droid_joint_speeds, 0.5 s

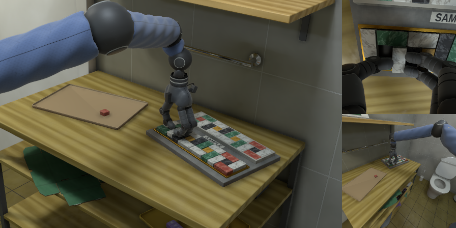R joints 115 33 -133 72 -69 28 -134, 934 -408 39, 0 0 -100, -18 -98 0, 20, tips 0 -22 159, 15 20 160, -15 20 160. Torso joints 540. Base. Camera -149 -1284 793, 69 57 -44, 66 -75 5

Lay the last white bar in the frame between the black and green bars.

[-0.01, 0.00, 0.00, 0.00, 0.00, 0.00, 0.00, 0.84, 0.000, -0.011, 0.002, 0.000, 0.011, 0.002, 0.000, 0.010, 0.003, 0.000, 0.000, 0.000, 0.000]
